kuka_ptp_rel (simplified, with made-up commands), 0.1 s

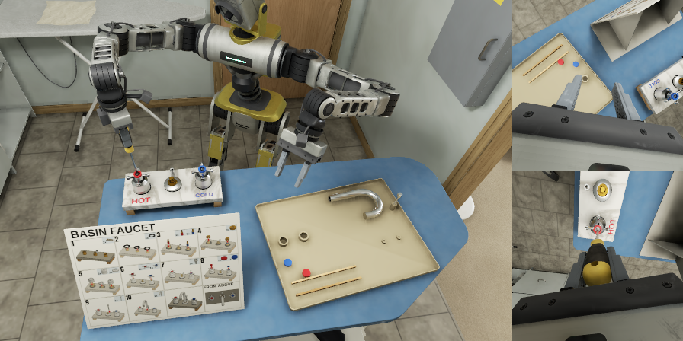R joints 111 22 -94 60 -75 103 -102, 545 -153 293, 0 0 -100, 63 78 0, 31. L joints 106 67 -82 102 -90 84 22, 498 319 297, 46 -11 -88, -24 -97 0, 50. Torso joints 432. Base. Camera 1108 427 1040, -61 -20 -76, -36 93 5

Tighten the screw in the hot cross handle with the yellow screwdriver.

R: PTP_REL {A1 -0.34, A2 -0.01, A3 0.74, A4 0.33, A5 -0.95, A6 0.26, A7 -11.11}
R: GRIP(21.5)
